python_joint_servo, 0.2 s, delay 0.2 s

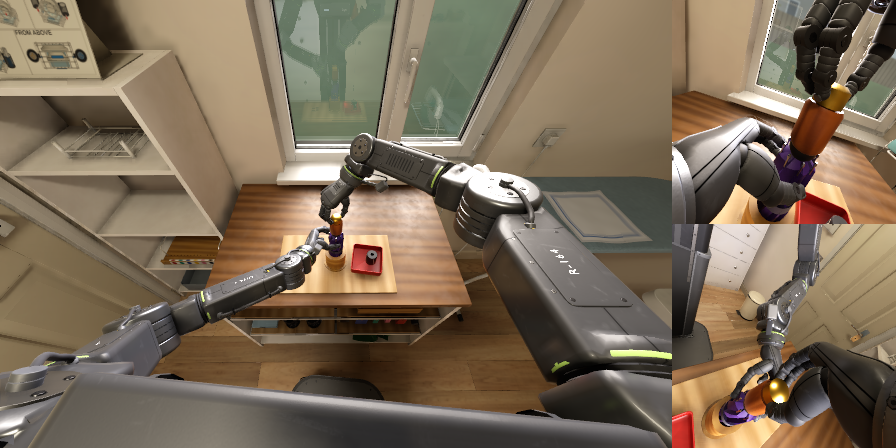R joints 80 6 -95 50 124 -74 -88, 538 41 266, 0 0 -100, -54 84 0, 26, tips 12 17 105, 20 56 105, 5 55 105, -8 34 55, -18 33 50. L joints 24 33 -63 95 -27 -33 144, 537 46 162, 41 -77 -50, -88 -47 0, 40, tips 13 -11 104, 20 -63 106, 5 -63 105, -9 -36 47, -18 -35 42. Torso joints 879. Base. Head 5 52. Camera 130 7 762, 61 5 -79, 8 -100 0
right.servo_j([1.395, 0.103, -1.658, 0.866, 2.159, -1.292, -1.531])
right.gripper.move(0.026)
right.move_thumb(0.012, 0.017, 0.105)
right.move_index(0.020, 0.056, 0.105)
right.move_middle(0.005, 0.055, 0.105)
right.move_ring(-0.008, 0.034, 0.055)
right.move_little(-0.018, 0.033, 0.050)
left.servo_j([0.418, 0.581, -1.092, 1.664, -0.465, -0.581, 2.516])
left.gripper.move(0.040)
left.move_thumb(0.013, -0.011, 0.104)
left.move_index(0.020, -0.063, 0.106)
left.move_middle(0.005, -0.063, 0.105)
left.move_ring(-0.009, -0.036, 0.047)
left.move_little(-0.018, -0.035, 0.042)
torso.move(0.879)
base.move(0.000, 0.000, 0.000)
head.move(0.080, 0.906)

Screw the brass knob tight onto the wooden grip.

right.servo_j([1.466, 0.304, -1.785, 1.285, 2.003, -0.800, -0.808])
right.gripper.move(0.009)
right.move_thumb(0.013, 0.026, 0.103)
right.move_index(0.019, 0.053, 0.104)
right.move_middle(0.005, 0.052, 0.103)
right.move_ring(-0.008, 0.034, 0.052)
right.move_little(-0.017, 0.033, 0.049)
left.gripper.move(0.026)
left.move_thumb(0.016, -0.043, 0.096)
left.move_index(0.018, -0.048, 0.102)
left.move_middle(0.004, -0.049, 0.101)
left.move_ring(-0.009, -0.036, 0.046)
